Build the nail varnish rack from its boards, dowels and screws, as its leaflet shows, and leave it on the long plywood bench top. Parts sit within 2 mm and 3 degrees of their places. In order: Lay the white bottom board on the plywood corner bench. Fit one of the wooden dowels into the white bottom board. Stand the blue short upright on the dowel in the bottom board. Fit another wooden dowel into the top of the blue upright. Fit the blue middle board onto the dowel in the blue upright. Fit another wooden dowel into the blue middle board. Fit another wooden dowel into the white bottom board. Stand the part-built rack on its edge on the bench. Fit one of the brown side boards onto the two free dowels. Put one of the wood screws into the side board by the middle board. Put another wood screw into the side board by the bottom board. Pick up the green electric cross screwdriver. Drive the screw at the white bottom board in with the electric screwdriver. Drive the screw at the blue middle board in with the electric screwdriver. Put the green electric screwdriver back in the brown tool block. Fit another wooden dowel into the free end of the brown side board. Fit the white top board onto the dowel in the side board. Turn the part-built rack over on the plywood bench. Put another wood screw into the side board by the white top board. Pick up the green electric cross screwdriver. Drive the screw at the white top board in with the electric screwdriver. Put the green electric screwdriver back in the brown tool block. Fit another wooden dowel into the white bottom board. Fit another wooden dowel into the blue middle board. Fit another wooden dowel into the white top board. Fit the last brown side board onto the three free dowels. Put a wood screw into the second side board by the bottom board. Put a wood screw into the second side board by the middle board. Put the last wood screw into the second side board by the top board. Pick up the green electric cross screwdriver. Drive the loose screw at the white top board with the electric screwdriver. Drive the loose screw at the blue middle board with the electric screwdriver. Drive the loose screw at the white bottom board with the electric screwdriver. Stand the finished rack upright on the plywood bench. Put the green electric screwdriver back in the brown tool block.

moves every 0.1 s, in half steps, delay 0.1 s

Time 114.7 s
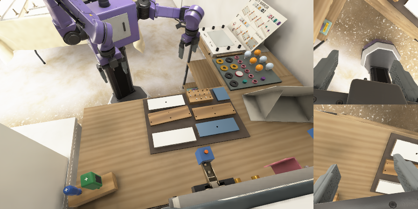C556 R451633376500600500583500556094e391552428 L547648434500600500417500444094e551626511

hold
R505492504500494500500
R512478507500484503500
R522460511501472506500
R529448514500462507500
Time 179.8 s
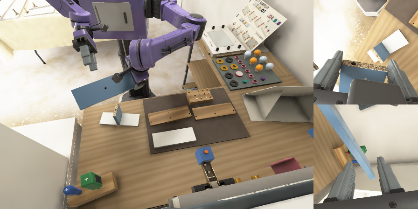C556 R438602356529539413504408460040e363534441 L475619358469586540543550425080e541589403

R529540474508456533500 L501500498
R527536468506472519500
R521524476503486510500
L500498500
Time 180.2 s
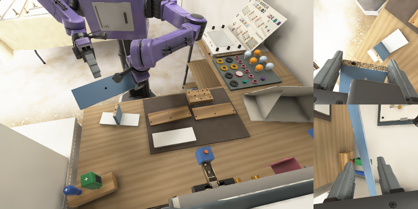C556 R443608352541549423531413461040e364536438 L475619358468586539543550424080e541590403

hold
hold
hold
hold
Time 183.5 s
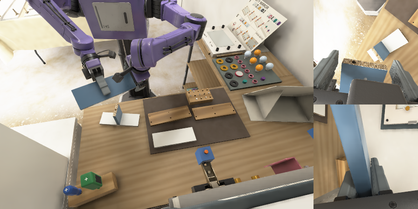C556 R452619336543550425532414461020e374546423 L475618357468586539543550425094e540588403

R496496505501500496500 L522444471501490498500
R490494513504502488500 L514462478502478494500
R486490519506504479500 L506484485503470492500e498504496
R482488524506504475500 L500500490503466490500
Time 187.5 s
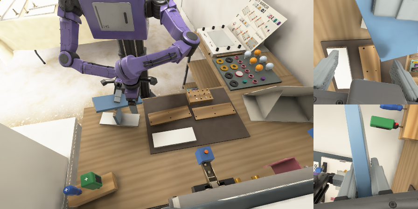C556 R452651347501492400471595492020e372648427 L476649347500600500508500600094e537609402

R493564502509510454500
R496562502506506472500
R499550502502502487500
R499530502
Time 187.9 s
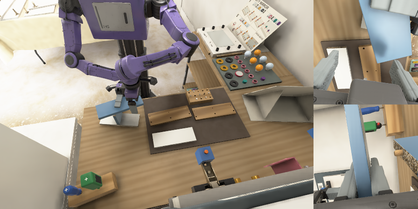C556 R451662346493499400498600499020e376651430 L476649347500600500508500600094e537610402

R499512502501500498500
hold
R500498500
hold
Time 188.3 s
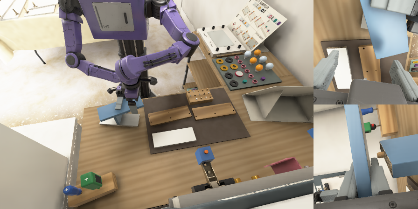C556 R451666347493500400500600500020e377651430 L476649347500600500508500600094e537610402

hold
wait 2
Re498480479
Re496464462
Re496452449
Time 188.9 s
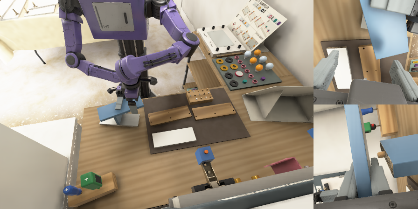C556 R451666347493500400500600500020e377651429 L476649347500600500508500600094e537609402

R500500500500502500500e502456454
R499500502500506500500e510472470
R499500502500512500500
R499500502500514500500 L500498503
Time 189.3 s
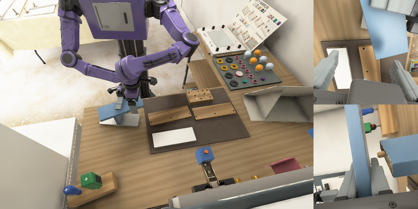C556 R451666346491500400500600500020e377644422 L476649347500600500508500600094e537610402

R499502502500516500500
R499502502500516500500
R499502502500516500500
R499500502500514500500
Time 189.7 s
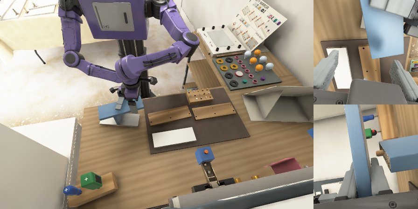C556 R450666347483500402500600500020e382644422 L476649347500600500508500600094e537609402

R499500502500514500500
R499500504500514500500
R498502503500516500500
R499500504500516500500
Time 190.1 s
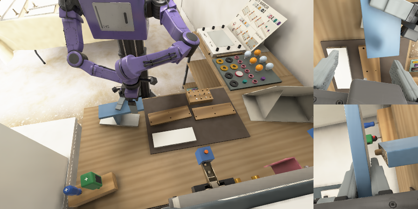C556 R450667347474500403500600500020e386644422 L476649347500600500508500600094e537609402

R499502502500516500500
R500500503500516500500
R500500503500514500500
R498500503500514500500
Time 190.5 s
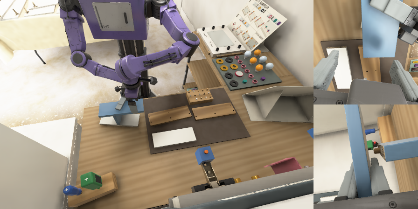C556 R450667347465500406500600500020e392644423 L476649347500600500508500600094e537609402

R498500503500514500500
R498502503500516500500
R500502503500516500500
R500502503500516500500
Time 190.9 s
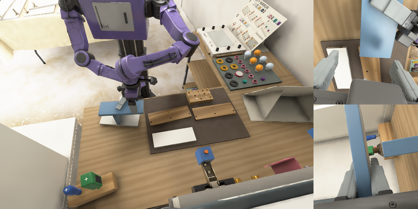C556 R450667348457500410500600500020e397644423 L476649347500600500508500600094e537609402

R500502503501514498500
R500504503501510498500
R499510502500508500500
R499516502
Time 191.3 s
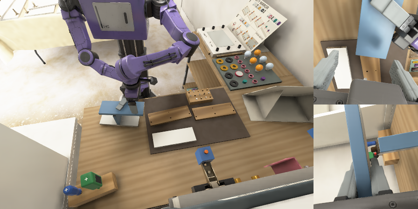C556 R450668348450500413500600500020e402643424 L476649347500600500508500600094e537609402

R499518502
R502512501
R500512500
hold
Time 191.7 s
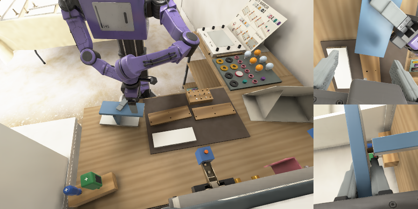C556 R450669348448499414498600499020e405643425 L476649347500600500508500600094e537609402

hold
R499504502
R499496502
R500490500
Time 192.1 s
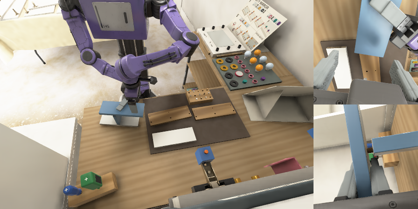C556 R450669348448499414498600499020e405643425 L476649347500600500508500600094e537609402

R500486500
R500480500e496502499
R499480502
R499484502
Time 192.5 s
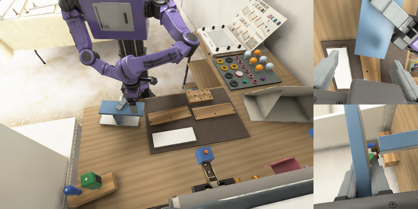C556 R450667348448500415500600500020e404643424 L476649347500600500508500600094e537609402

hold
R500496500
hold
hold
L478490503
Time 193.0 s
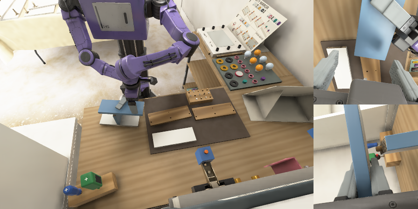C556 R450666348448500414500600500020e403643424 L476649347500600500508500600094e537609402

L455480506
L422474511
L400478517
L385488524
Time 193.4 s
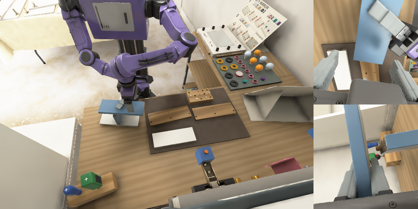C556 R450666348448500415500600500020e403643424 L470647348500600500508500600094e533608400

L381500529
L387518528
L398536523
L420560517
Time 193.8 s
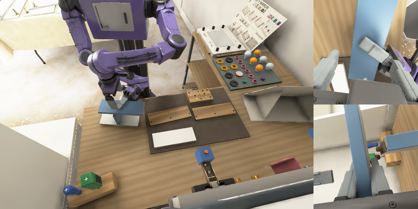C556 R450666348448500415500600500020e403643424 L451646352500600500508500600094e519608396

L440576510
L462582507
L479574504
L492564501
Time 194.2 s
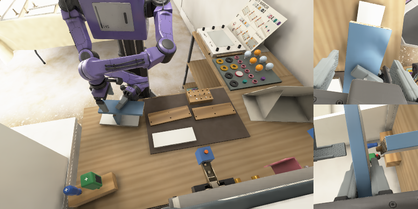C556 R450666348448500414500600500020e403643424 L439658354500600500508500600094e510614397

L497554500
L499536502
hold
hold
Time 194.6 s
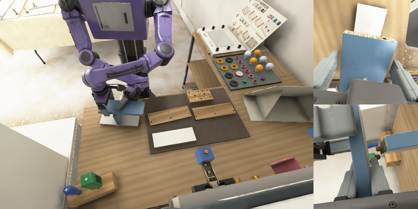C556 R450666348448500414500600500020e403643424 L438667354500600500508500600094e508619398

L500500500
hold
hold
L500500500500500500460
L500500500500500500460
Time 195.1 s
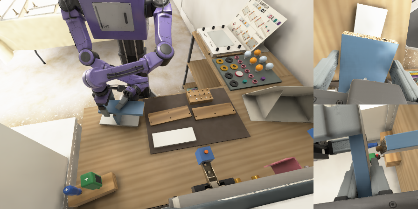C556 R450666348448500414500600500020e403643424 L438668354500600500508500600094e508619398

L500500500500500500460
L500500503500500500490
L500500503500500500490
L500500503500500500490
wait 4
R500500500500500500514
hold
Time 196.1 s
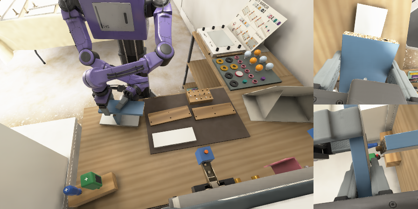C556 R450666348448500415500600500020e403643424 L438668354500600500508500600080e509620398

L500498500
R500500500
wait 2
R503498500500496500500
R508498499500490500500
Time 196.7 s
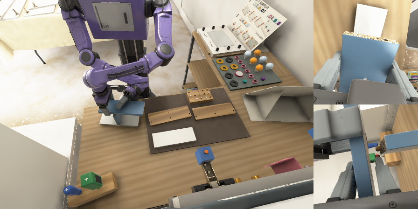C556 R450666348448500415500600500034e403643424 L438668354500600500508500600080e509620399

R514498495500482500500
R516500495500478500500
R518500496500476500500
R520500497500478500500
